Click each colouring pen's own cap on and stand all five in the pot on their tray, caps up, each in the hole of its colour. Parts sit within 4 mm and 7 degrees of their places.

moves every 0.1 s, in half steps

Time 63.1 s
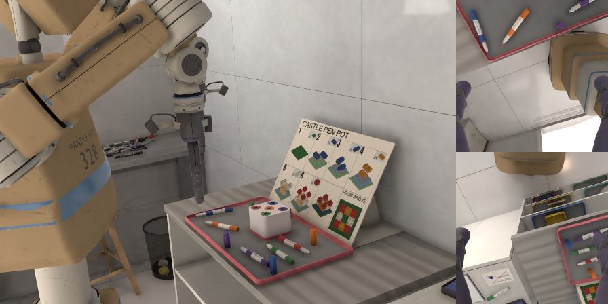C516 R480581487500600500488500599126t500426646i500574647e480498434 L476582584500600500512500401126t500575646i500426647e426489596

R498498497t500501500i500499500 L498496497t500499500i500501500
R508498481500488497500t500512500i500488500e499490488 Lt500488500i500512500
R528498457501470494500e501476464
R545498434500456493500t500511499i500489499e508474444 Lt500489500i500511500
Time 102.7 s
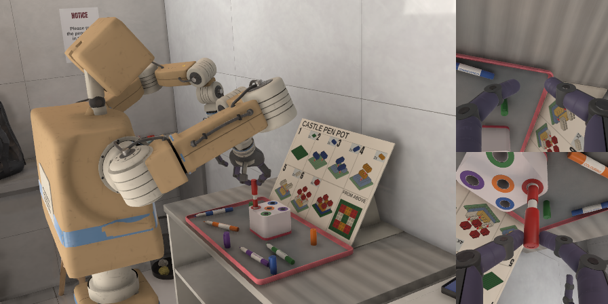C516 R511618588514582556403501523011t500485645i500513646e517547500 L494619648519598510569480570025t500521646i500480646e431547657

R499514497501500503500
R499512497
hold
R499500497
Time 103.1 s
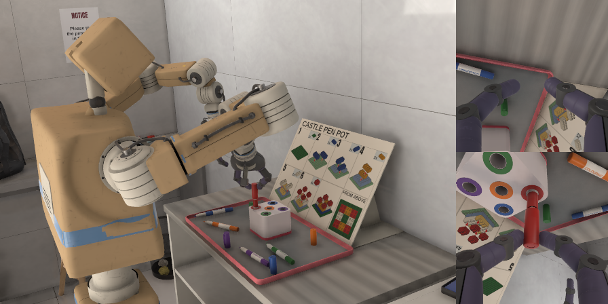C516 R511622588513582556403500523011t500485645i500513646e518549500 L494619648519598510569480570025t500521646i500480646e431547657

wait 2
Rt500506498i500492497
Rt500502499i500497499
Rt500499500i500501500
Rt500497500i500503500
Rt500496500i500504500
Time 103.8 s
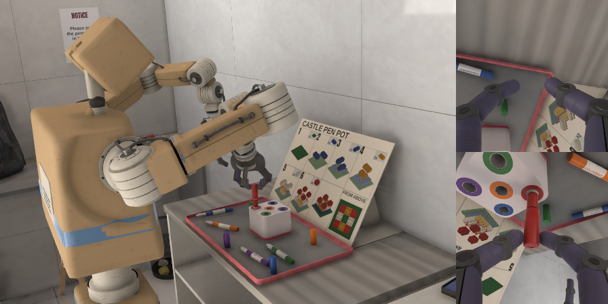C516 R511622588513582556403500523015t500483646i500515646e518549500 L494619648519598509569480570025t500521646i500480646e431547657

hold
Ri500504500
Rt500499500
R498494499
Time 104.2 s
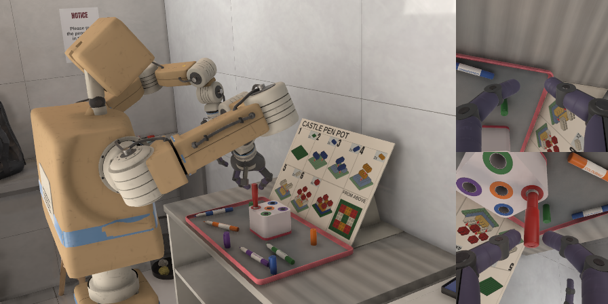C516 R511621588513582556403500523022t500480645i500519646e518549500 L494619648519598509569480570025t500521646i500480646e431547657

R498476499498500499500
R497458496t500499500i500501500
R497466496
R499486497
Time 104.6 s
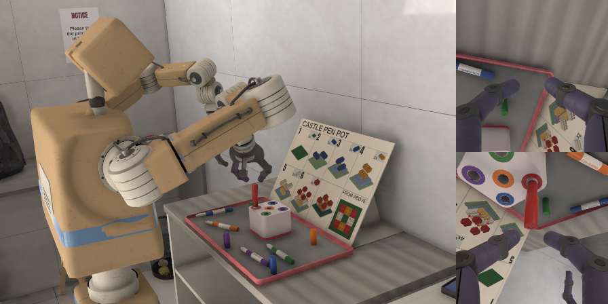C516 R511616588514582555403500523024t500479645i500520646e517545499 L494619648519598510569479570025t500521646i500480646e431547657

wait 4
R499498497
hold
hold
R499498497t500504500i500496500
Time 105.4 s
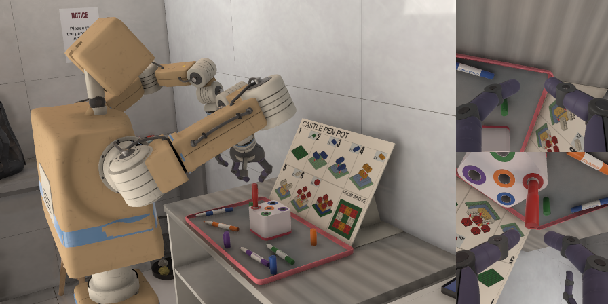C516 R511616588514582555403500523024t500479645i500520646e517545499 L494619648519598509569480570025t500521646i500480646e431547657

hold
Ri500496500
Rt500504500i500496500
Ri500496500
Rt500504500i500496500
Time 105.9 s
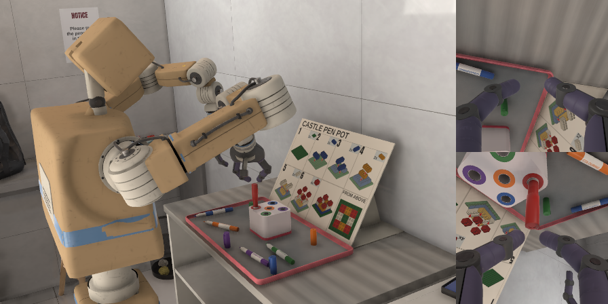C516 R511616588514582555403500523014t500484645i500516646e517545499 L494619648519598509569480570025t500521646i500480646e431547657

Rt500504500i500496500
Ri500496500
Rt500504500i500496500
Rt500504500i500495500
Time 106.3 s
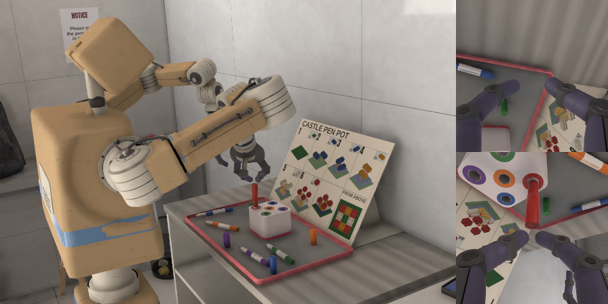C516 R511616588514582555403500523005t500489645i500510646e517545499 L494619648519598509569480570025t500521646i500480646e431547657

Ri500495500
Rt500504500i500495500
R499498497t500504501
R498506495t500507497i500489495
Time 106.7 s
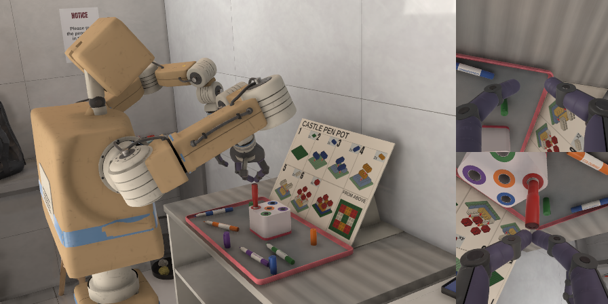C516 R511616588514582555403500523000t500493646i500507647e517545499 L494619648519598510569480570025t500521646i500480646e431547657

R499514493t500511494i500483491e502504501
R500518496t500504498i500492497
R500526496t500507497i500490496
R500532496497500501500t500508497i500490497
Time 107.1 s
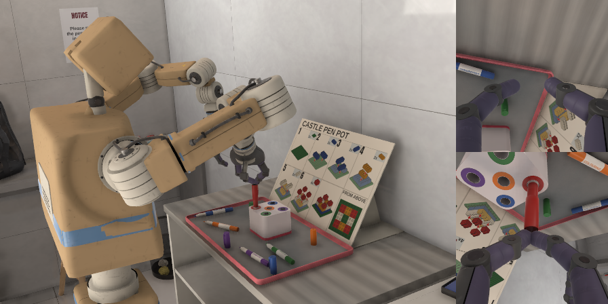C516 R511618588514581556403500523000t500492646i500504645e517546499 L494619648520598510569479570025t500521646i500480646e431547657

R498534495t500510496i500489496
R499534493t500511495i500489496
R499532493t500512495i500488496
R499520493t500513494i500487495
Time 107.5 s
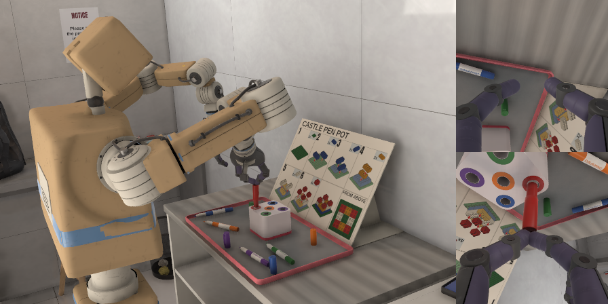C516 R511618589514581557403500524000t500491646i500502643e518547499 L494619648519598510569479570025t500521646i500480646e431547657

R499508493t500514494i500486495
R498496495t500515494i500485494
R495488496t500515493i500483492
R495488496t500515492i500481490
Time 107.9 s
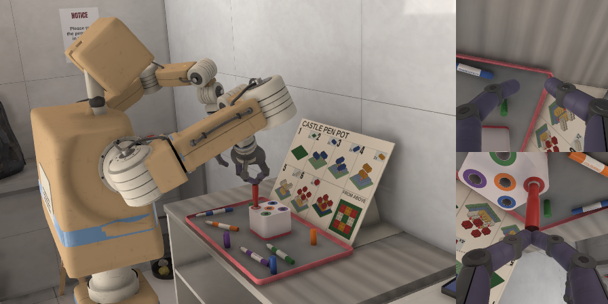C516 R512617588513582555403500523000t500493646i500504646e517545499 L494619648519598509569480570025t500521646i500480646e431547657

Rt500515492i500478488
Rt500516492i500477488
Ri500476487
Rt500517491i500475486
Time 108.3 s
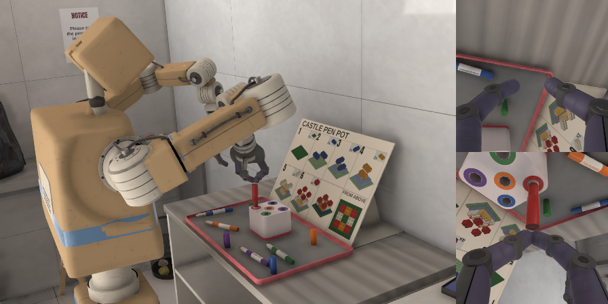C516 R511616588513583555403500523000t500494646i500504646e517545499 L494619648519598510569479570025t500521646i500480646e431547657

Rt500518490i500474485
Rt500519490
Rt500512493i500481489
Rt500497498i500500497
Rt500484500i500517501
Rt500482500i500521501
Rt500486501i500518502
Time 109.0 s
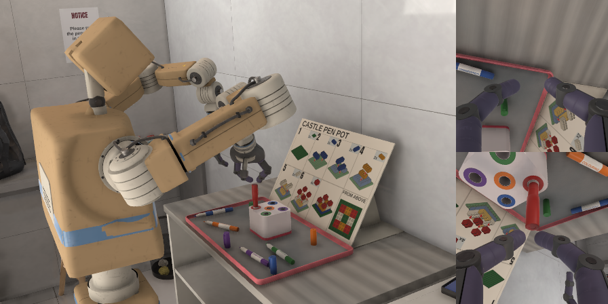C516 R511616588513583555403500523017t500481646i500515646e517545499 L494619648519598509569480570025t500521646i500480646e431547657

Rt500494500
Rt500499500
R499498497i500501500
R499508497t500501500
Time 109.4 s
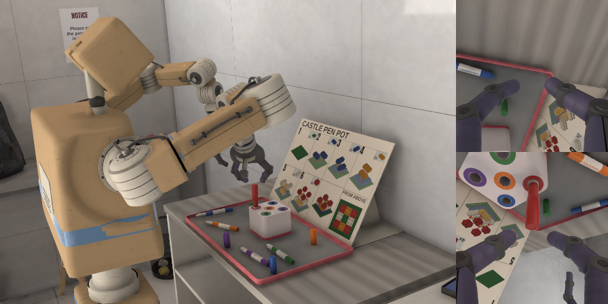C516 R511616588513583555403500523032t500475646i500524647e517545499 L494619648519598509569480570025t500521646i500480646e431547657

R498520499i500499500
R498524499
R499522497t500501500
R499514497
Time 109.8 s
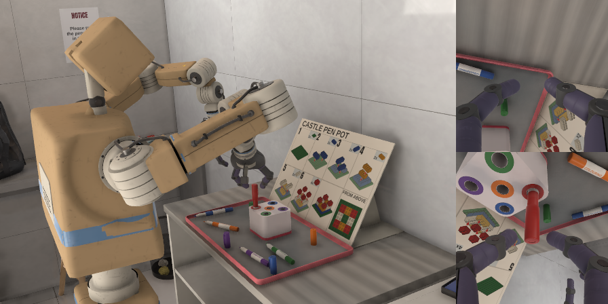C516 R511621588513583555403500523030t500476646i500523647e518548500 L494619648519598509569480570025t500521646i500480646e431547657

hold
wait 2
Rt500504500i500495500
hold
Rt500504500i500495500
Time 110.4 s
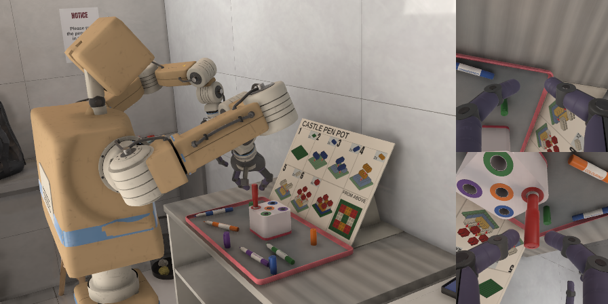C516 R511622588513583555403500523023t500480646i500520647e518549500 L494619648519598509569480570025t500521646i500480646e431547657

Rt500504500i500495500
Rt500504500i500495500
Rt500504500i500495500
Rt500504500i500495500
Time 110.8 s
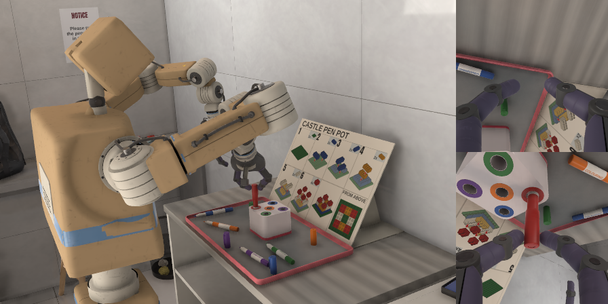C516 R511622588513583555403500523014t500484646i500515647e518549500 L494619648519598509569480570025t500521646i500480646e431547657

Rt500501500i500498499
Rt500503498i500494497
Rt500506497i500489495
R499496497t500508497i500487495
R499488497t500508497i500488496
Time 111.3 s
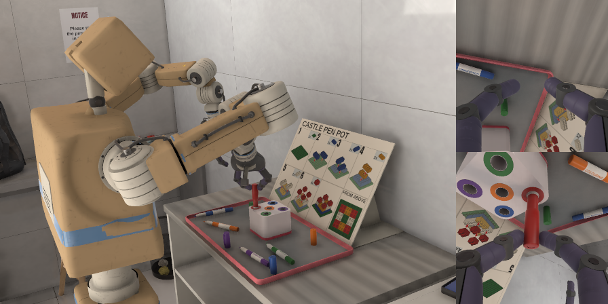C516 R511622588513583555403500523012t500485645i500513646e518549500 L494619648519598509569480570025t500521646i500480646e431547657

R499484497i500489496
hold
hold
hold
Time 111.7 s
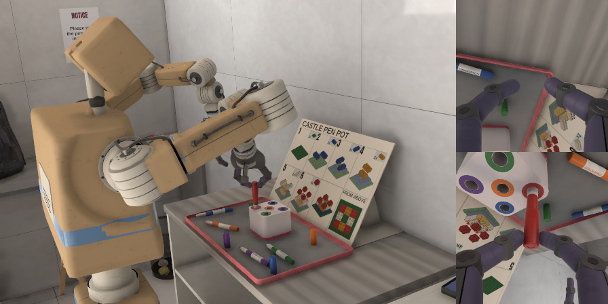C516 R511620588513582555403500523011t500485645i500513646e518548500 L494619648519598510569480570025t500521646i500480646e431547657

R497504496
R497510496
R499508497
hold
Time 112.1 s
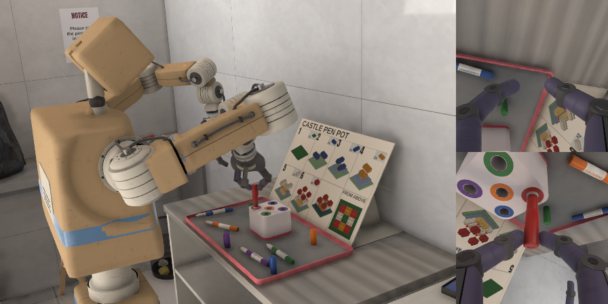C516 R511622588513583555403500523011t500485645i500513646e518549500 L494619648519598509569480570025t500521646i500480646e431547657

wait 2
Rt500504499i500494498
Rt500501500i500499500
Rt500498500i500502500
Rt500496500i500504500
Rt500496500i500504500
Rt500497500i500503500
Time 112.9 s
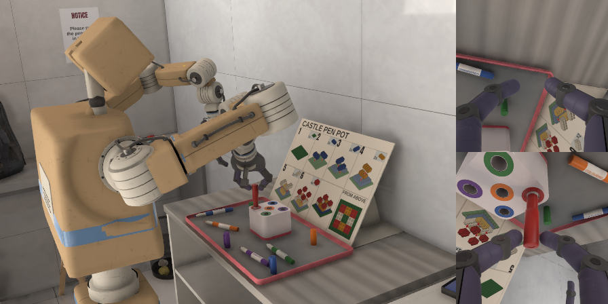C516 R511622588513583555403500523018t500481646i500516646e518549500 L494619648519598509569480570025t500521646i500480646e431547657

Ri500503500
Ri500503500
R497488496t500499500
R497468496
R496458489498512508500
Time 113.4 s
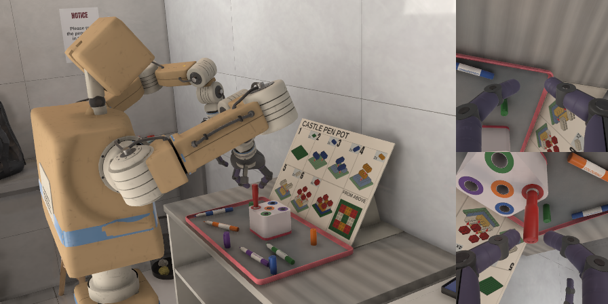C516 R511619588513582555403500523024t500479646i500520647e518547500 L494619648519598509569480570025t500521646i500480646e431547657

R494464477494534522500
R492476467491548531500e491480500
R493490465490552533500e494486499
R492500463490554533500
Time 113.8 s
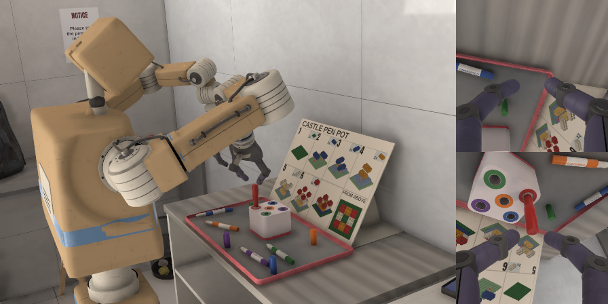C516 R510615582512588546416484552025t500479646i500520647e516543499 L494619648519598509569480570025t500521646i500480646e431547657

R492504463489556532500
R492508463488556530500
R492512463489556528500
R492516463488558525500e498498504
